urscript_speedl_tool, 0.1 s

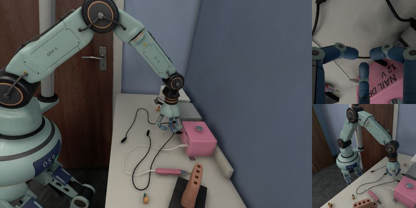R 125 496 683, 10 99 2, 96 -10 26, 21, tips 0 -19 132, 16 9 133, -16 9 132. Base. Camera 554, 6 47 88, 99 -12 0

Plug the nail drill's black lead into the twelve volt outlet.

speedl(in_tool([0.030, -0.048, 0.003, 0.07, 0.05, -0.72]), a=5)
rq_move(218)
set_thumb([0.000, 0.000, 0.000])
set_index([0.000, 0.000, 0.000])
set_middle([0.000, 0.000, 0.000])
set_base([0.000, 0.000, 0.00])
